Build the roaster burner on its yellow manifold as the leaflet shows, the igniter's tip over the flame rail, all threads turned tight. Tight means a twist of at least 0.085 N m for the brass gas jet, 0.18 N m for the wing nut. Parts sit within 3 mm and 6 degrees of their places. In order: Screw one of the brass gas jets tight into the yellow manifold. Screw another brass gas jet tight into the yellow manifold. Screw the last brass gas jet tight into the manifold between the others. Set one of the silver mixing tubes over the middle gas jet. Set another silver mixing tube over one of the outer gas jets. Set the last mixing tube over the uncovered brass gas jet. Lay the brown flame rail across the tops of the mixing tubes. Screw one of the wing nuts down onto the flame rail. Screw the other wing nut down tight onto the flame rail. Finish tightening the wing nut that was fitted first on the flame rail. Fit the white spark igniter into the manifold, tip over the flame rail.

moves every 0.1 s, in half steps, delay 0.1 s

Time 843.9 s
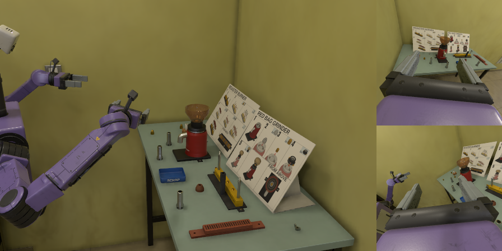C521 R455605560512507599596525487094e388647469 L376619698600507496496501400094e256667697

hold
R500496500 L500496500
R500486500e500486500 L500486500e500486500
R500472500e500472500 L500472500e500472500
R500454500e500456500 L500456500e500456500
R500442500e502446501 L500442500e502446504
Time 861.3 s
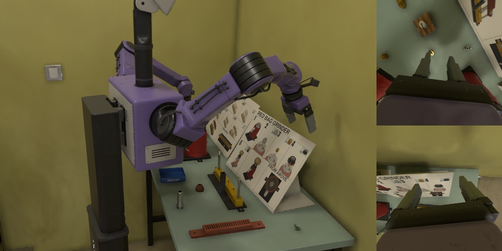C521 R607624568540590520545500410094e542557488 L499684722506599508581500442041e430584692

L476548503486490510500
L490530500493496507500
L496514499
hold
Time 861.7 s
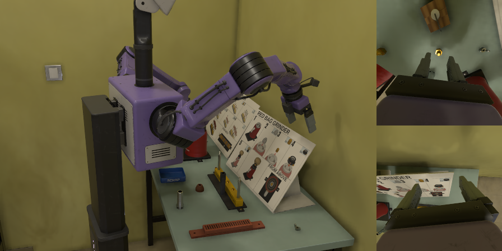C521 R607624568540590520544500410094e542557488 L495691723500600500584500446041e432588694

hold
hold
hold
hold
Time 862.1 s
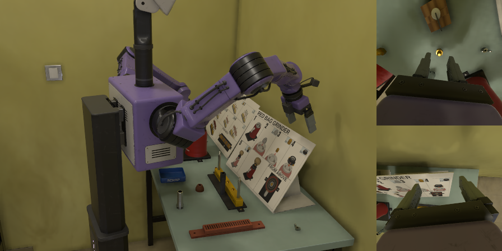C521 R607624568540590520545500410094e542557488 L495692723500600500584500446041e432589694

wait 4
L500508500500508500500
L499518497500516500500
L499536497500520500500
L499546497498518499500
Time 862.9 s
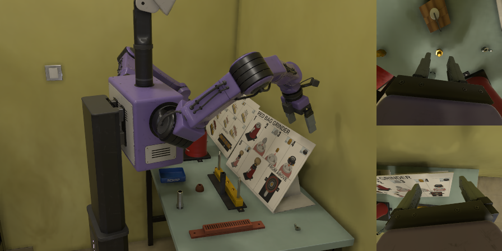C521 R607624568540590520545500410094e542557488 L495693723500600500581500441041e433590694

L500548500
L500542500
L500532500
L500524500
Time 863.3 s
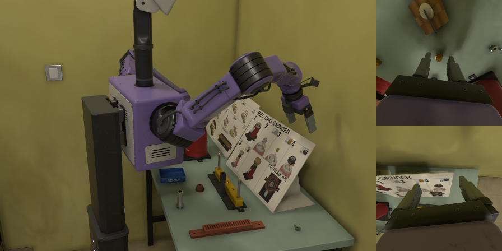C521 R607624568540590520545500410094e542557488 L495701722500600499577500437041e436593695

L500514500
hold
hold
hold
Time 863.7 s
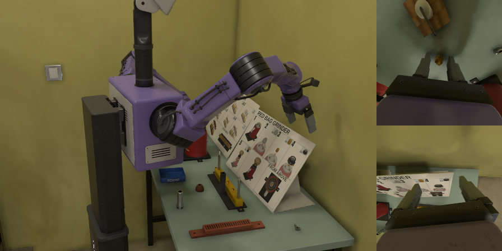C521 R607624568540590520545500410094e542557488 L495704723500600499577499437041e437594696

L498500499500500500460
L498500499500500500460
L500500500500500500470
hold
